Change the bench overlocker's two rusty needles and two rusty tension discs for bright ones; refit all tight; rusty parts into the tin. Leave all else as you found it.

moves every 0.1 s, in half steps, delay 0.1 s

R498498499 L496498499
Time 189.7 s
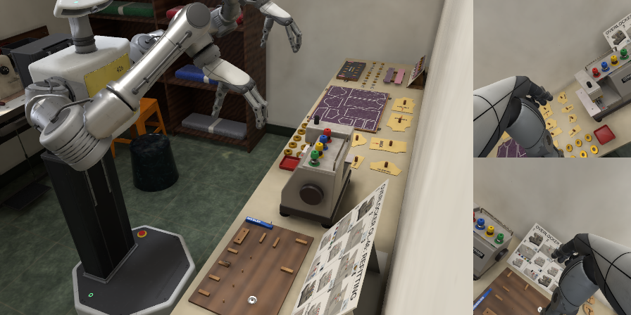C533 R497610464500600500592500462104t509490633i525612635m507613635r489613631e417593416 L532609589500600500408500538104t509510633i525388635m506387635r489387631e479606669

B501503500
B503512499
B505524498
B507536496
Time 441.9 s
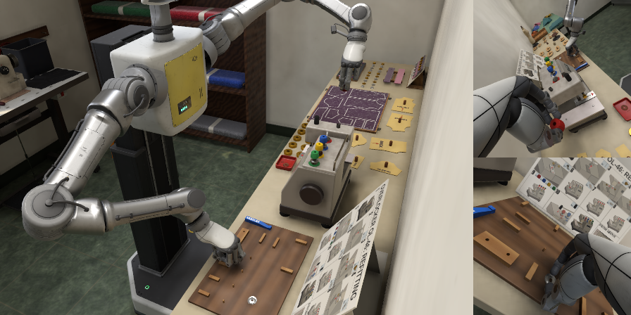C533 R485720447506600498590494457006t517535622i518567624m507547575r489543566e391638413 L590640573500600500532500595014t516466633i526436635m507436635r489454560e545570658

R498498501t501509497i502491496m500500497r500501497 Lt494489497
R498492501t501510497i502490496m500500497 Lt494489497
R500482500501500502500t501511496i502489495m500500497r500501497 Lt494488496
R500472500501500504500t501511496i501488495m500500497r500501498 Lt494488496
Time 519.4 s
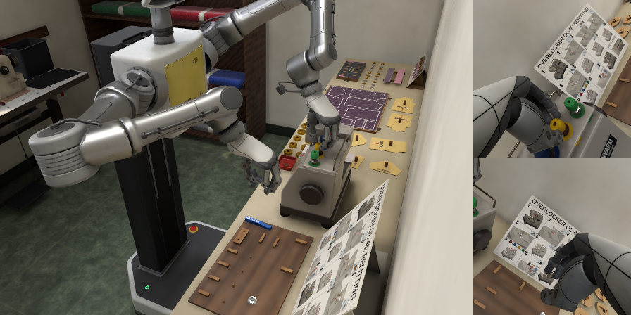C533 R509650447500600500590500457026t515530634i526572636m506571635r489543571e415595406 L556655502500600500440500580018t515469634i526435636m507435636r489457571e557561596

Lt502482495i498507497m499510496r500500497
Lt502482494i498508496
Lt501482495i499509497m500510496r500500497
Lt501483495r500500497
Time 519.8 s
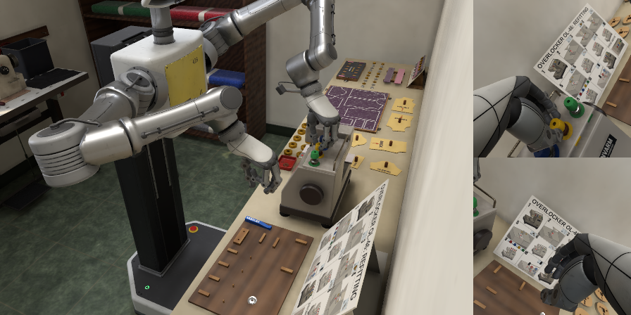C533 R509650447500600500590500457026t515530634i526572636m506571635r489543571e415595406 L556655502500600500440500580014t516466634i525436635m507437635r489457568e557561596

L499498502498476501500t501483495r500500497
L499498502500432500500t501483494r500500497
L499498502500402500500t501481494i498509497m499510495r500499497
L498498501499392498500t501479493i497510497m499511495r500499497e468490397
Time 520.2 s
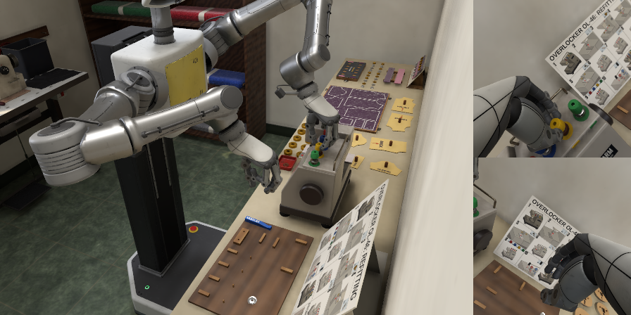C533 R509650447500600500590500457026t515530634i526572636m506571635r489543571e415595406 L556655502499600500413499549013t516466634i526436635m507437635r489456564e554558587

L499498502501390498500t502476492i497511496m498512494r500499497
L499498502502390499500t502475491m499513494e467510401
L501498502502390499500t502475491i498512495r500499498
L501498502499390498500t502475491
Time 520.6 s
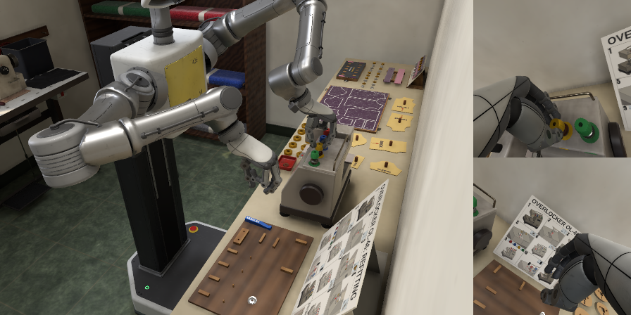C533 R509650447500600500590500457026t515530634i526572636m506571635r489543571e416595406 L556655502499600500405499470013t516466634i525437635m507437635r489455561e548560567

L501498502499390498500t502475491i498511496r500499499
L501498502500390500500t502475491r500499499
L500498500500388500500t502474490
L502498501500390500500t502475491e506552469
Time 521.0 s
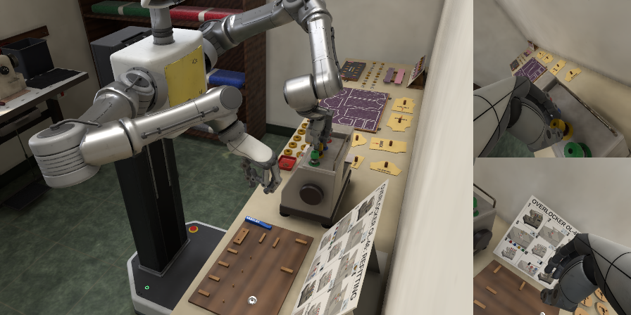C533 R509650447500600500590500457026t515530634i526572636m506571635r489543571e416595406 L555655502500600500457500409013t516466634i526436635m507437636r489454560e547569556

L502498501500390500500t501475491
L502498501499390498500t501475491
L503498503498390499500t501475491
L503498503498390499500t501476491
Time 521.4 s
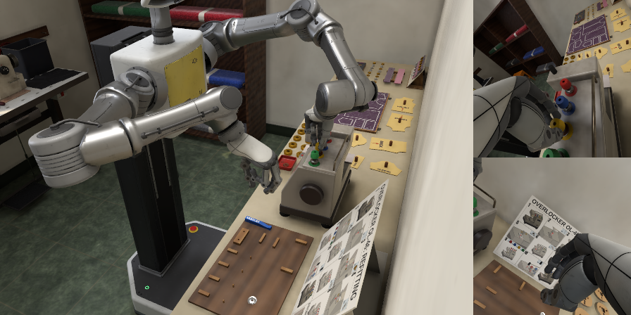C533 R509650447500600500590500457026t515530634i526572636m506571635r489543571e416595406 L555655502500600500537500407013t516465634i526436635m507437636r489454560e551579556

L503498503498390501500t501476491
L504498505498390501500t501476491e536520556
L504498505498390501500t501476491
L504498505498388501500t501476491
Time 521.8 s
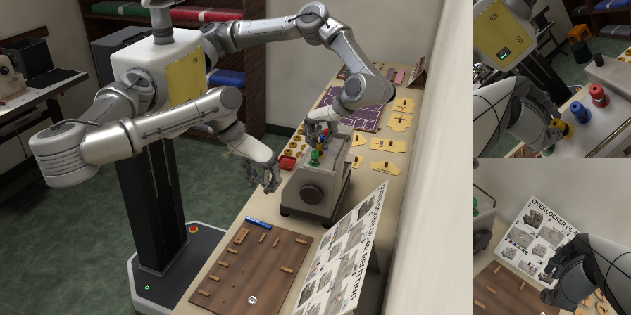C533 R509650447500600500590500457026t515530634i526572636m506571635r489543571e415595406 L555655502500600500593500463013t516465634i526436635m507437636r489454560e558583568

L502498506498388501500t501476491
L502498506500390500500t501476491e522480598
L502498506500388500500t501476491
L502498506498388501500t501476491
